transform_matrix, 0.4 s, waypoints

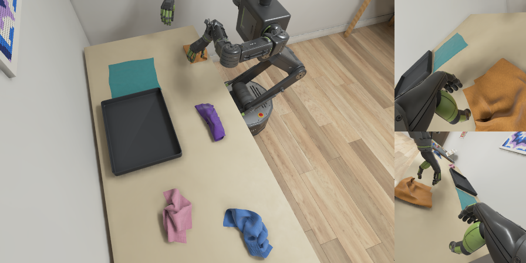R 483 -313 890, 12 23 -96, 49 83 26, 61, tips 15 9 125, 21 85 125, 4 85 125, -13 85 122, -27 87 109. L 411 -15 821, 2 0 -100, -100 4 -2, 56, tips 15 -11 124, 21 -83 125, 4 -83 125, -13 -83 121, -27 -82 111. Base. Camera 789 1081 1835, -17 -49 -85, -95 33 0
right matrix: -0.864 0.489 0.121 0.483 0.504 0.831 0.235 -0.313 0.015 0.264 -0.964 0.890; gripper: 0.061; thumb: 0.015 0.009 0.125; index: 0.021 0.085 0.125; middle: 0.004 0.085 0.125; ring: -0.013 0.085 0.122; little: -0.027 0.087 0.109
left matrix: -0.036 -0.999 0.016 0.411 -0.999 0.036 -0.004 -0.015 0.004 -0.016 -1.000 0.821; gripper: 0.056; thumb: 0.015 -0.011 0.124; index: 0.021 -0.083 0.125; middle: 0.004 -0.083 0.125; ring: -0.013 -0.083 0.121; little: -0.027 -0.082 0.111
base: 0.000 0.000 0.000

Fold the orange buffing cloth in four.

right matrix: -0.863 0.490 0.120 0.483 0.504 0.831 0.236 -0.311 0.016 0.264 -0.964 0.890; middle: 0.004 0.084 0.125; little: -0.028 0.088 0.109
left matrix: 0.107 -0.994 0.021 0.405 -0.994 -0.107 -0.004 -0.016 0.006 -0.021 -1.000 0.797; little: -0.028 -0.086 0.109
